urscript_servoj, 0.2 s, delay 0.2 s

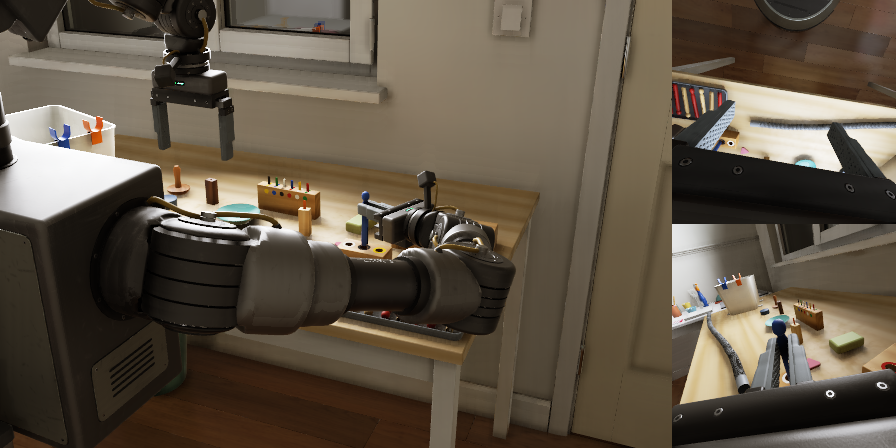R joints 68 35 -78 63 -9 41 -114, 733 -151 131, 37 93 -6, 93 -37 0, 11. L joints 153 -4 -134 100 -30 54 -161, 457 26 312, 0 0 -100, 0 100 0, 110. Torso joints 569. Camera -483 -691 699, 82 41 -41, 44 -90 -1
servoj([1.1784, 0.6175, -1.3637, 1.0919, -0.1490, 0.7129, -1.9822]) # right
rq_move(229) # right
servoj([2.6661, -0.0649, -2.3415, 1.7451, -0.5159, 0.9469, -2.8139]) # left
rq_move(0) # left
set_torso([0.569])

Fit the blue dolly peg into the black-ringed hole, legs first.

servoj([1.1734, 0.5957, -1.3694, 1.0546, -0.1427, 0.7274, -1.9901]) # right
rq_move(255) # right
